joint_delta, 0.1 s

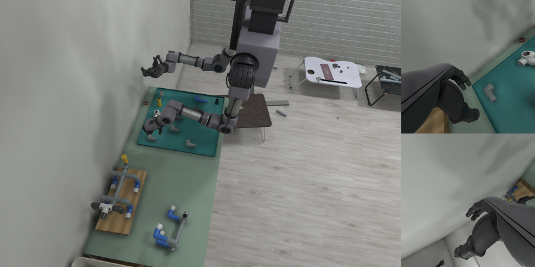R joints 20 -3 75 117 -70 68, 566 -7 405, -1 45 89, 51 77 -38, 73, tips 15 3 125, 24 91 125, 5 90 125, -11 40 66, -27 38 59. L joints -1 0 106 0 -68 -1, 477 267 149, 0 1 -100, -100 1 0, 55, tips 15 -12 124, 24 -82 125, 5 -81 125, -11 -40 66, -27 -38 59. Torso joints 586. Base. Camera 51 1100 1428, 10 -57 -82, -98 -22 3

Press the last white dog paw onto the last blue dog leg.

R499499500501500499499t500500500i500500500m500500500r500500500l500500500 L498501501501501500499t500500500i500501499m500500500r500499499l500500499 B516457432
